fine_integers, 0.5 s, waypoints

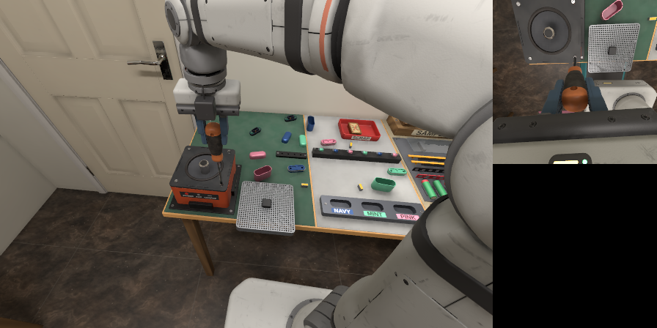R 346 277 268, 0 0 -100, 9 -100 0, 31. Base. Head 8 48. Camera 1 161 580, 66 9 -74, 14 -99 0
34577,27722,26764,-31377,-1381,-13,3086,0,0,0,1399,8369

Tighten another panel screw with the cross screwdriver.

34809,28084,26439,-26933,16217,-25,2160,3,0,-5,1399,8378
